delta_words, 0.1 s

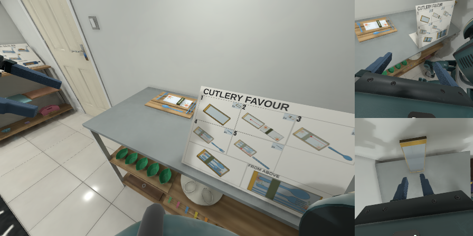R 685 180 270, 33 93 -14, -36 -2 -93, 32. L -273 106 220, 74 60 31, 37 2 -93, 110. Base. Head -9 37. Camera 425, 0 60 80, 100 0 0

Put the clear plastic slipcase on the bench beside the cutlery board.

R right 18 down 23 near 12 tipnear 3 cw 2 tipright 7 open 36 L right 0 B500500500
